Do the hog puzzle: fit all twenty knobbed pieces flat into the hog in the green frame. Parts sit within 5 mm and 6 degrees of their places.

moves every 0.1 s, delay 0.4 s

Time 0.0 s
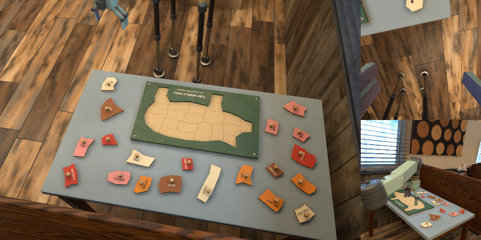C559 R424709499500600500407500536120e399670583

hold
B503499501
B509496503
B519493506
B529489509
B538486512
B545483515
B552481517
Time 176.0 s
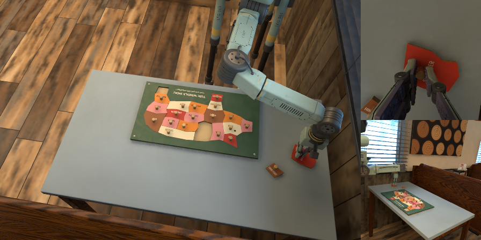C559 R620759369500600500596500473012e543686415

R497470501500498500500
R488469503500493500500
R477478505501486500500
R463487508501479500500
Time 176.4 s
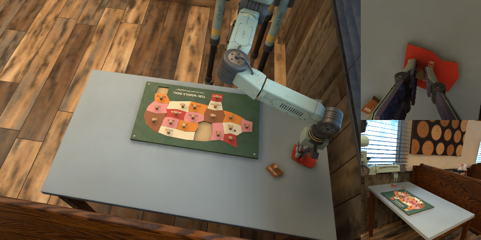C559 R619759369500600500596500473012e543686415

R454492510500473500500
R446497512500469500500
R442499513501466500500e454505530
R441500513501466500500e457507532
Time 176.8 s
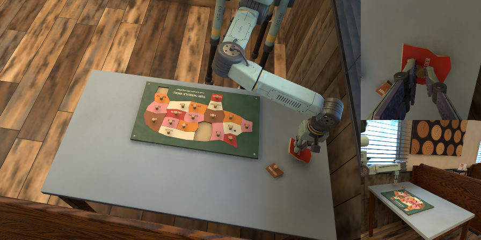C559 R610747371500600500600500491013e535679420

R439501513501465501500
R441501513501466501500
R442500513500465500500
R441500514500465500500
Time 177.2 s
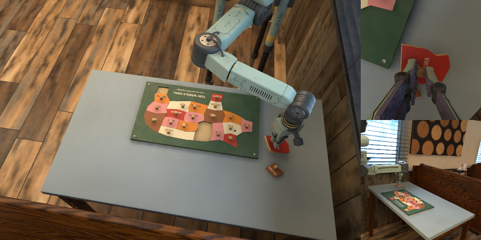C559 R586746376500600500592500538012e515680433

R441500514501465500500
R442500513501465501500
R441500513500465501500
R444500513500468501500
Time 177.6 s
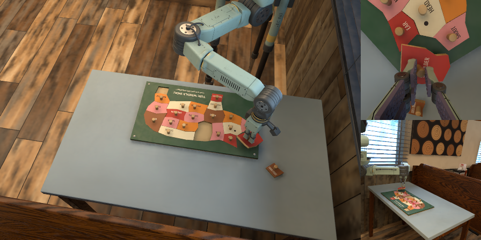C559 R564746381500600499567500575012e504681445

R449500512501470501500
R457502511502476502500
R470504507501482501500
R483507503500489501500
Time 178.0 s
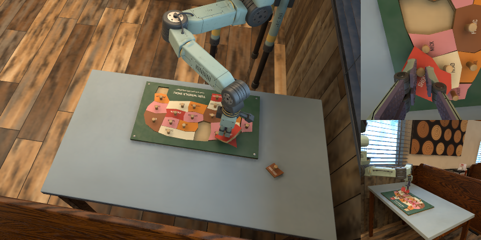C559 R538745387501600498517501599012e491683466

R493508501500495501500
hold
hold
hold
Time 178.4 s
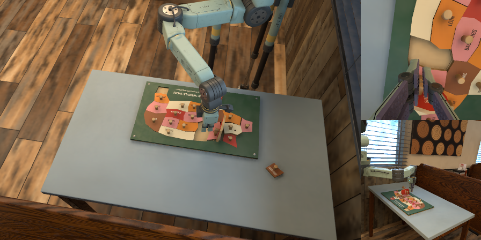C559 R524746391500600500491500600005e488684473

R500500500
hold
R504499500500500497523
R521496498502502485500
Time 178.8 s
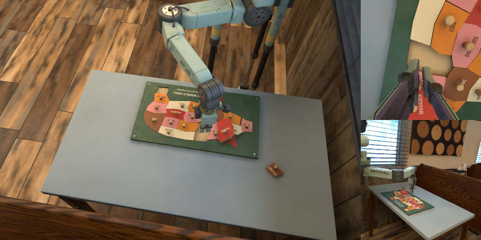C559 R523748391500600500488500599005e488685474

R537494497503503473500
R538495497504503468500
R529497498504502470500
R515499499502501482500
R506500499
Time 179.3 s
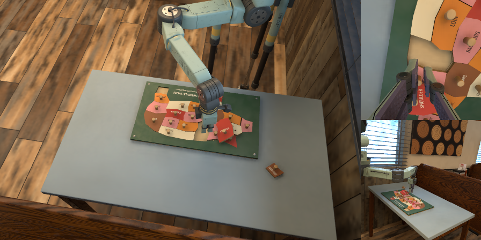C559 R529747390514599501490500600016e488691474

R501500500500500499500
hold
R501502500
R504507501499500500500
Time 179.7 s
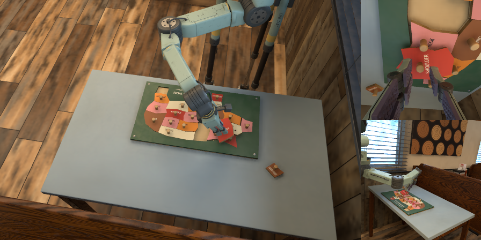C559 R539746390545589505492499600028e488700474

R507512501
R507514501
R506511500500501499495
R504507500
